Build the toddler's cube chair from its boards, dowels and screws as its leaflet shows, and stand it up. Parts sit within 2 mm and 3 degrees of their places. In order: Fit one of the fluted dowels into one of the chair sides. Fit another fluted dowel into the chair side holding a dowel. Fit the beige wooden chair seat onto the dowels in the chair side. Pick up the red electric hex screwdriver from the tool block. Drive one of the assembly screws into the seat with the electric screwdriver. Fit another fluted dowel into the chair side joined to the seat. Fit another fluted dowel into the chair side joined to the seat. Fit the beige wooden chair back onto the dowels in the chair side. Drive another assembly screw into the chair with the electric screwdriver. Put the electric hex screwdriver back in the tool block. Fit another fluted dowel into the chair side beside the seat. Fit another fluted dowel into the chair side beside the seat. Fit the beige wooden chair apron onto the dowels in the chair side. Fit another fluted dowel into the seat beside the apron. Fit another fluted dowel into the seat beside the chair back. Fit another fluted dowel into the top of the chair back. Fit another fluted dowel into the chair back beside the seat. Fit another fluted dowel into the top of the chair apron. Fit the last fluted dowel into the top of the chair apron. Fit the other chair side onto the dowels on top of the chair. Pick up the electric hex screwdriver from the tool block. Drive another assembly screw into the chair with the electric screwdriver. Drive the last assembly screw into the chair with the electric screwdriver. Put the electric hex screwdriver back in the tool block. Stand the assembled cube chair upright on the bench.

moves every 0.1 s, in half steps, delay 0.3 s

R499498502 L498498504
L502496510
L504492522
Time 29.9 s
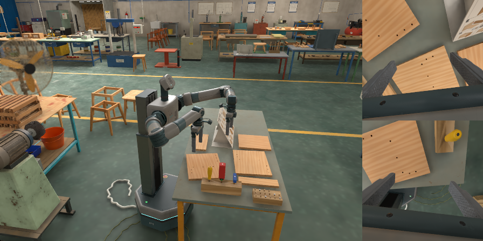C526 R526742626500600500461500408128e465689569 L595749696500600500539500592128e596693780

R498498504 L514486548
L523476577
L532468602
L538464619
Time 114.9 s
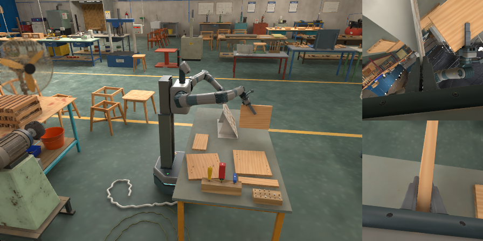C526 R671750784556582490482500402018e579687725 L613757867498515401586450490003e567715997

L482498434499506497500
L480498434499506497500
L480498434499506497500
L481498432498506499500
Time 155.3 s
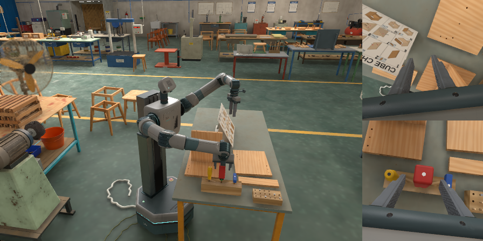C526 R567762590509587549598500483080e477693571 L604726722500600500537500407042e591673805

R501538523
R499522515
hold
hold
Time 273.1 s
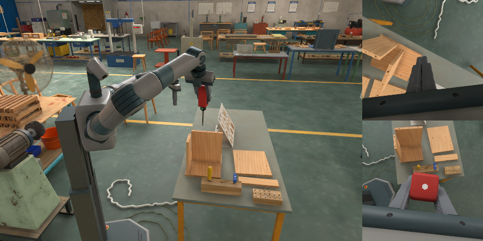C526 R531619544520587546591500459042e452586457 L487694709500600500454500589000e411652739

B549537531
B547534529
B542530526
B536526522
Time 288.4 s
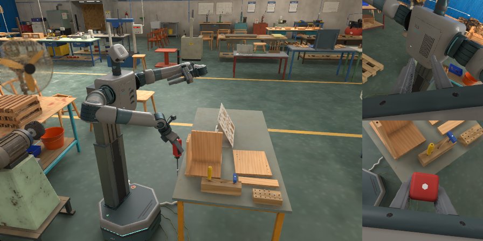C526 R496709570538587531563500422042e389629529 L473642695404521481473453584036e509642787

R492438629500464500500e557468529 L491420482536508575500
R491438626503464499500e559470533 L501424480536510573500
R491438626503464499500 L513432484536514573500
R492440624502464501500 L523438485535520572500e507530486
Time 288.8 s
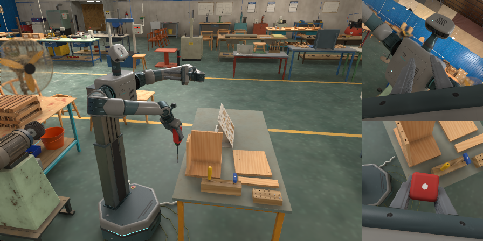C526 R496699592531587538578500437042e397623533 L468627691403482482499430572036e510646785

R492444615500466500500 L532446485533522571500e507534483
R492448602500470500500 L539452486530526572500e507534483
R493460578501478498500 L549464487528528571500e505538487
R493472553501484498500 L556478488527532570500e506538480
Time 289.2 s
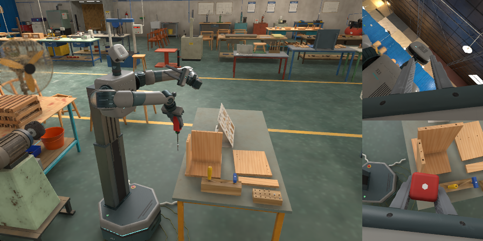C526 R495689613522587544589500455042e406617539 L471616688417447483537424553036e511650784

R495482527 L562486489523536568500
L565496487520538569500
L569508488518540570500
L574522489514540568500e501550480
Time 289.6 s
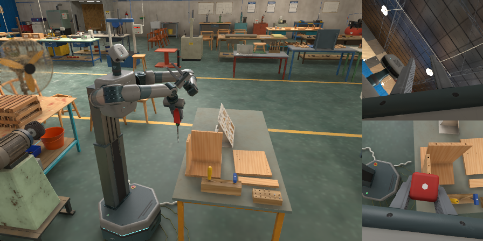C526 R494683626516587546594500467042e414613545 L480610686442420484573440532036e511656782

L576536492510542568500e500552478
L578546493505544568500e500552478
L578560493503544569500e498556478
L576570492499544567500
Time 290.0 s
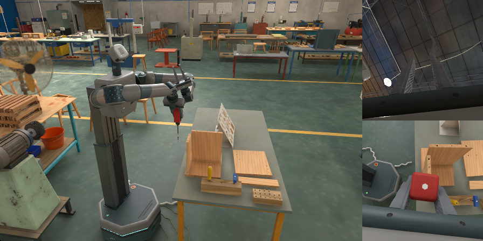C526 R494683627516587547595500468042e415613545 L493612684474405485596473506036e512664779

R497496501 L573586493495544567500
L570600491490544567500e491570475
L567612492486544567500e488570476
L563620492484542566500e484568478
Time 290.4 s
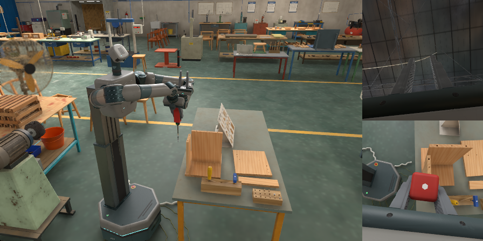C526 R494683627516587547595500468042e415613545 L507622682510402485597513480036e511673776

L555630495480538564500e473586483
L545636496478536563500e461600489
L536642496475534561500e449612494
L531644496474532559500e443606497
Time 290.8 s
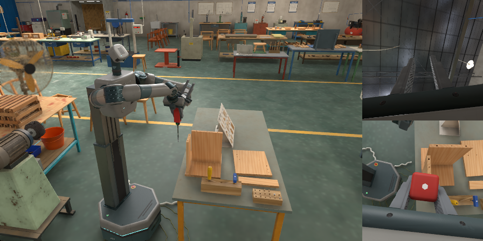C526 R494683627516587547595500468042e415612545 L519642681543411485577545454036e509685772

L525646495473528556500e447590497
L520646497471526555500
L510646498471522552500
L499648497472518551500
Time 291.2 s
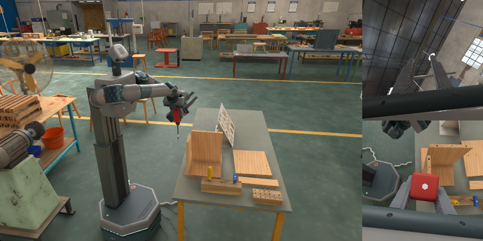C526 R494683627516587547595500468042e415613545 L525666680569430485546559434036e501702771

L493648496471516548500e427586498
L490648497471514548500
L488648498469514547500
L485646499470512545500e444550503
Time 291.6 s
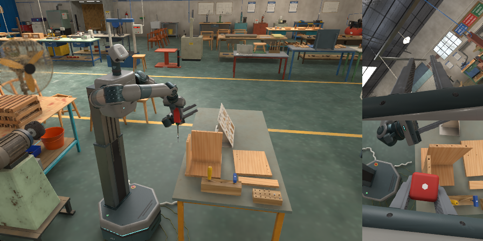C526 R494683627516587547595500468042e415613545 L527692679586451485518557420036e492715771

L478644500472510542500e450544501
L474644502473506538500e451540499
L469642504474504536500e449540498
L466642505475502535500e447538497
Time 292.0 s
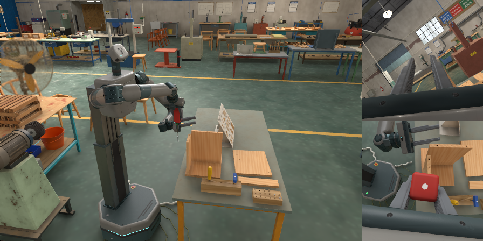C526 R494683627516587547595500468042e415613545 L526717679595473484497543410036e480728772

L461644505478500534500e448538496
L461640505476500533500e448534496
L461640505476500533500e452532497
L463638506476500533500e454528498
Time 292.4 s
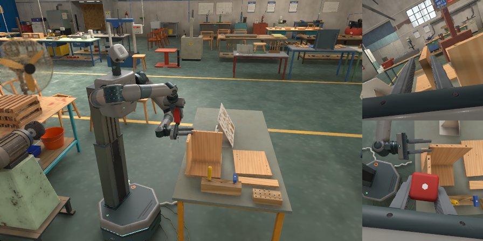C526 R494683627516587547595500468042e415613545 L521742679598491485487527405036e471735772

L464630504479500532500e458524498
L469616504481500528500e464518499
L474588502484500521500e474514498
L483560502490500515500
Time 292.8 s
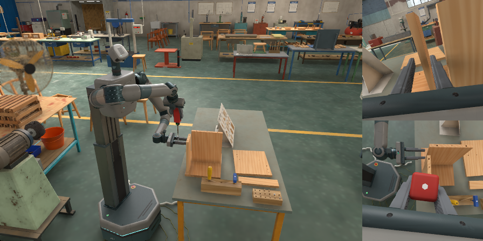C526 R494683627516587547595500468042e415613545 L515766680599508485484511402036e462741771

L489532503
L495512502
hold
hold
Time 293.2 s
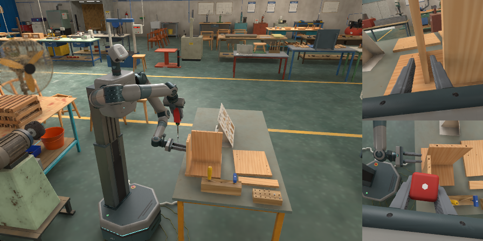C526 R494683627516587547595500468042e415613545 L511781680597518484483501401036e457744771

hold
hold
R497498501
hold
L499498502
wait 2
L509500500
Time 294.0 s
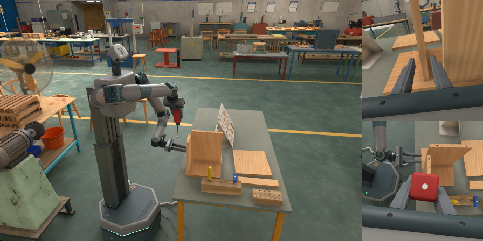C526 R494683627516587547595500468042e415613545 L510782680597519484483500401036e456744771

L522502498
L542504493498502499500
L559506490e531488487
L572510488e539486482
L581510488e539486477
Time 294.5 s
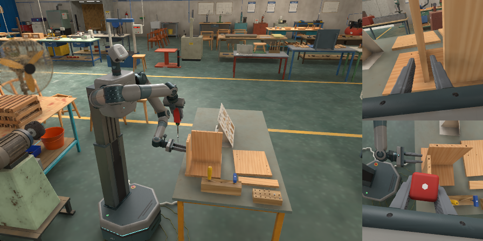C526 R494683627516587547595500468042e415613545 L513782680597519484483500401036e457744771

L583512487e537486476
L583510487e536486474
L580510485e534486473
L574508487e532488474
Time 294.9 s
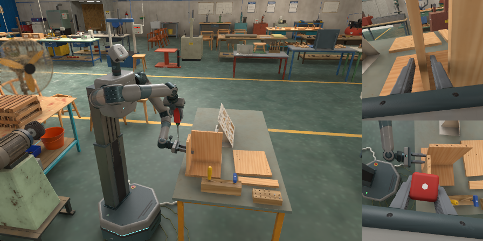C526 R494683627516587547595500468042e415613545 L526784677597518483483500402036e462742769

L559506490
L541504494
L522502498
hold
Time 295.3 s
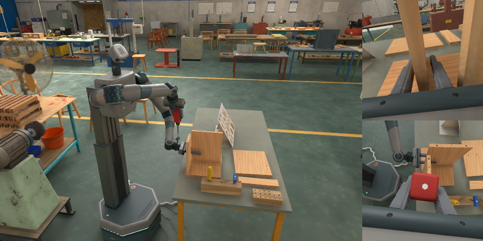C526 R494683627516587547595500468042e415613545 L539786675597518483483500402036e468739764

hold
L499498502500500500464
hold
hold
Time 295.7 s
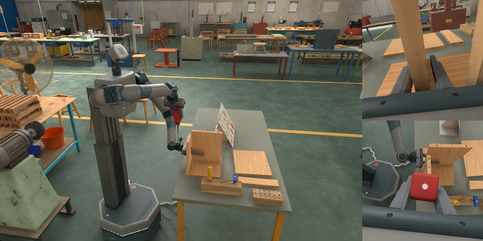C526 R494683627516587547595500468042e415613545 L544787674597519483482500402036e470739763

hold
L497496501
L497484501
L497468501
L497438501500500500500e519482516
L500404500505500498500e529472522
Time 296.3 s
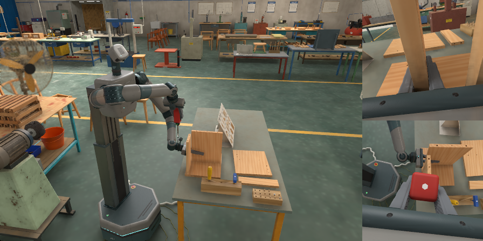C526 R494683627516587547595500468042e415613545 L544787674597519483483500401018e470739762

R490494502 L500388500521500490500e536470512
L500380500536502483500e537474499
L500388500552502482500e539474486
L501392498559502481500e541472481
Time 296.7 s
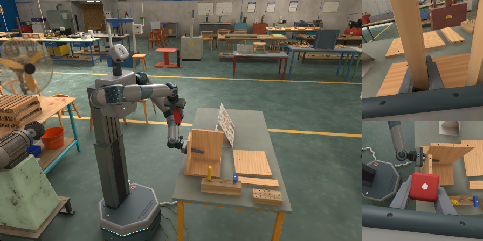C526 R495683627516587547595500468042e415613545 L543782675596523484483504402018e472737765

L503400499559500481500e541470476
L502406501559500481500e542470475
L502416501561500482500
L500426500561502482500e517490480
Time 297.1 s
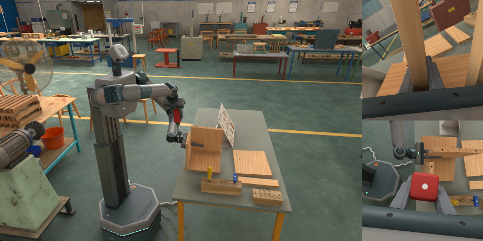C526 R494683627516587547595500468042e415613545 L543766675597521490482536409018e478732765

L500440500562502480500e498508483
L500452500564502481500e489514483
L499466502565500484500e486516484
L497472501565500484500e489512483
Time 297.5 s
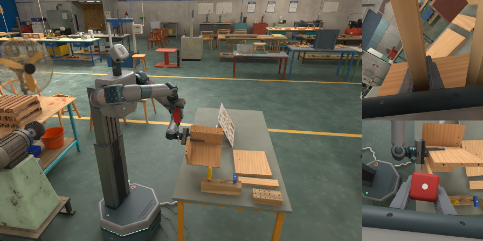C526 R495683627516587547595500468042e415612545 L543755676599516497486572432018e484728761

L497474501565500484500e499504484
L495474502565500484500e500504487
L497466501566500485500e501502489
L497458501567500483500
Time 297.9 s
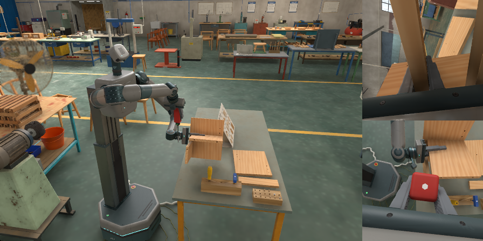C526 R494683627516587547595500468042e415612545 L544751676600508500492594467018e482730759

L497452501569500484500e501498498
L497446501570500482500e509492500
L496446500570500482500e516486499
L496446500570500482500e516486504
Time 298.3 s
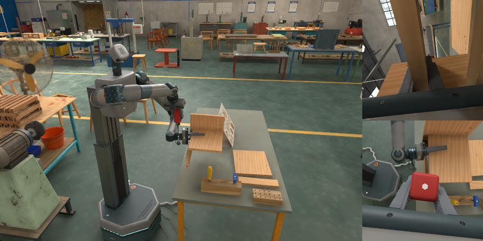C526 R495683627516587547595500468042e415613545 L544748676600500501499600509018e482731758

L496452498570500482500e511490506
L499462497570500482500e510488507
L496478498570500482500e514484503
L496494498570500482500e518480500
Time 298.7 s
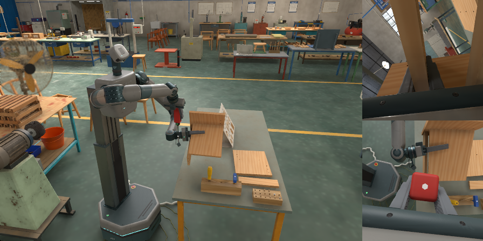C526 R494683627516587547595500468042e415613545 L544741676600492499507587549018e484729759

L495514497572500483500
L497526496572500483500e515486497
L497536496574500484500e513490493
L497540496571500485500e511492492
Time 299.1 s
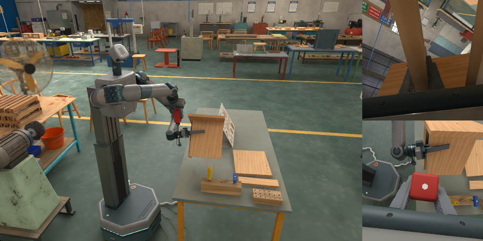C526 R494683627516587547595500468042e415612545 L544738675599486494513558580018e486726761

L496548498557500487500e502502488
L496556498540500489500e493512478
L496560498e487520473
L496554498e485520472
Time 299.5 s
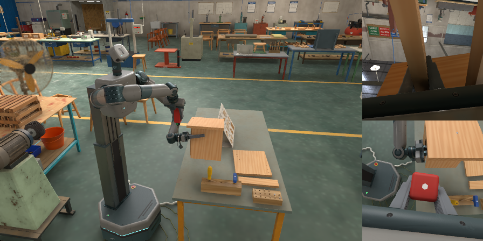C526 R495683627516587547595500468042e415613545 L544746674598483487517518597018e487725761

L496538500e489516478
L495524502e493512483
L496506500e498506487
Le498504490
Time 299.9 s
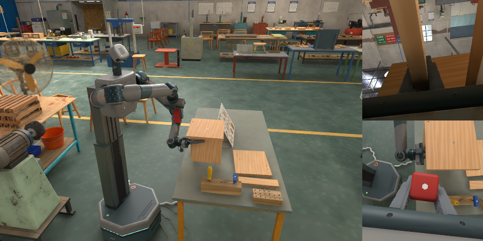C526 R495683627516587547595500468042e415612545 L544758674597482484517503598018e485728758

L498498504
hold
hold
hold
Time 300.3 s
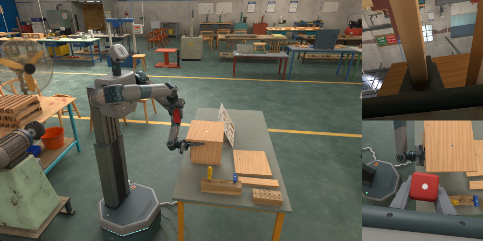C526 R494683627516587547595500468042e415612545 L543761674597482484517501599018e484729757

R500494513
R505492530
R517488558
R526484585
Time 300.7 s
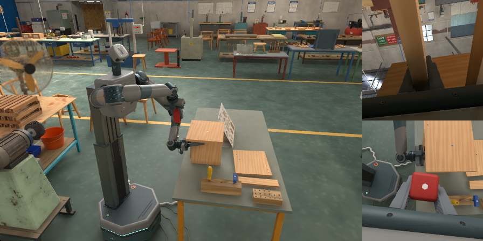C526 R494683627516587547595500468042e415613545 L543761674597482484517501599018e484729757

R534482608
R537480620
R540480627500500500500
R539480628
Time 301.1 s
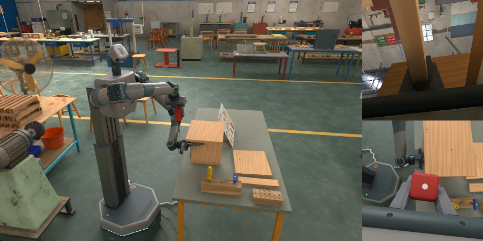C526 R497682634516587547595500468042e420611550 L543761673597481484517501599018e484729757

R539482628
R539486628
R537494628
R539500628
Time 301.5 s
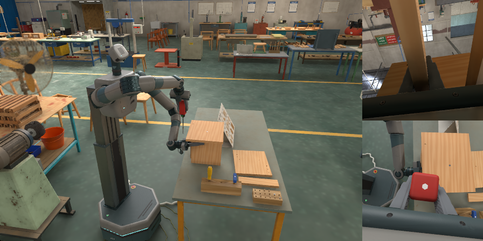C526 R504680655515587547595500468042e434606564 L544761674597482484517501599018e484729757

R539506628
R538508626
R538510626
R538512623
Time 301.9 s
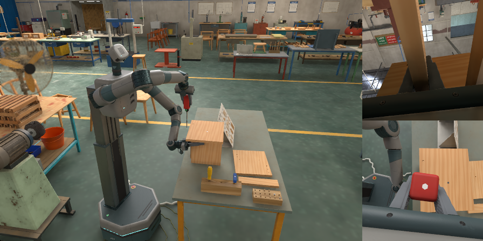C526 R512679677515587547595501468042e446603582 L544761674597482484517501599018e484729757

R534518612
R529522596
R518528561
R508528529
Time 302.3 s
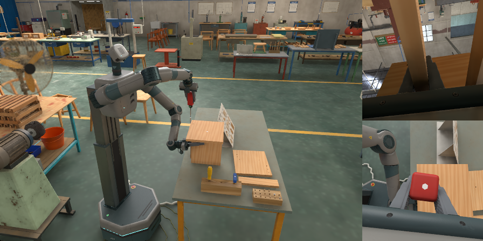C526 R519681698515587547595501468042e456605602 L544761674597482484517501599018e484729757

R500520504 L498498504
hold
hold
hold
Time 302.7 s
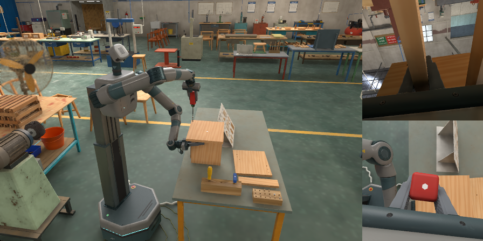C526 R523686712515587547595500468042e461609614 L544761674597482484517501599018e484729757

hold
hold
hold
R493494496
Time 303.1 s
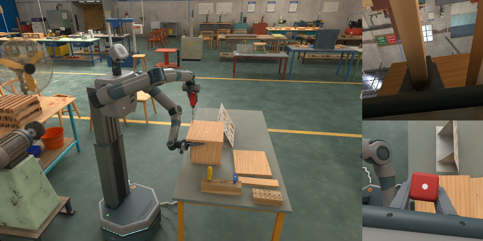C526 R523688712516587547595500468042e461610614 L544761674597482484517501599018e484729757

hold
hold
R495496497
hold
